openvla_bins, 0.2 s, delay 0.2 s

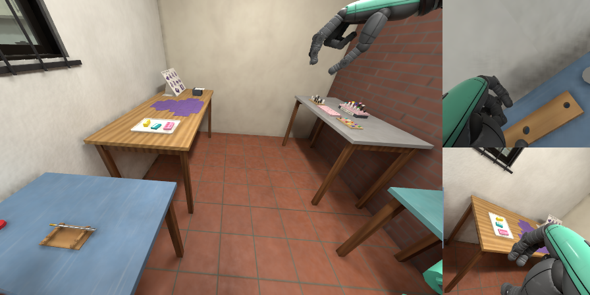R 234 -191 333, -32 65 69, -74 -63 25, 30, tips 15 24 124, 24 69 126, 6 69 125, -10 40 66, -22 39 59. L -873 447 208, -4 83 56, 100 6 -2, 30, tips 16 -16 107, 16 -79 107, 6 -44 75, -10 -40 66, -21 -39 60. Base. Head -19 27. Camera 568, 4 -83 -56

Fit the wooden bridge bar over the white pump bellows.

128 128 128 128 128 128 81 128 128 128 128 128 128 128 128 128 128 128 128 128 128 128 127 140 135 128 128 128 79 128 128 128 128 128 128 128 128 128 128 128 128 128 128 128 128 128 128 128 128
